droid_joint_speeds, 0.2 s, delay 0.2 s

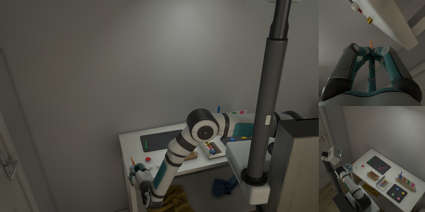R joints -91 75 81 -103 77 80, 289 629 867, 95 30 -11, -27 94 23, 10, tips 0 -15 145, 8 -3 143, 7 10 144, -7 10 144, -9 -3 143. Torso joints 727. Base. Camera -698 543 1733, 89 -4 -46, -7 -100 -4

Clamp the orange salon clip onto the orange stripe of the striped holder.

[0.18, -0.58, 0.65, 0.44, -0.15, -0.42, 1.00, 0.000, 0.000, 0.000, 0.000, 0.000, 0.000, 0.000, 0.000, 0.000, 0.000, 0.000, 0.000, 0.000, 0.000, 0.000, -0.001, 0.000, 0.000, 0.00]
